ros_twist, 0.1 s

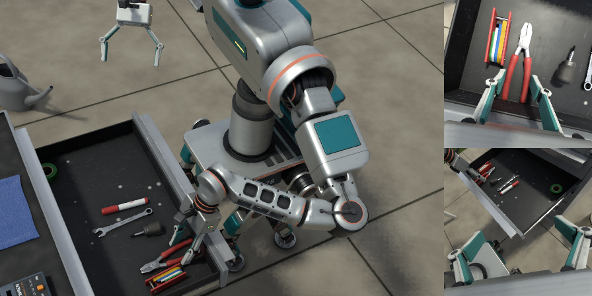R 448 -86 255, 36 58 -73, 84 -54 -1, 144. L 517 431 24, 36 2 -93, 6 -100 0, 54. Camera 897 1176 1398, -36 -56 -75, -88 46 7

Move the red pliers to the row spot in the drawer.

right_twist: {linear: {x: 0.000, y: 0.000, z: 0.000}, angular: {x: 0.00, y: 0.00, z: 0.00}}
right_gripper: {position: 0.144}
left_twist: {linear: {x: 0.000, y: 0.000, z: 0.070}, angular: {x: 0.00, y: 0.00, z: 0.00}}
left_gripper: {position: 0.044}
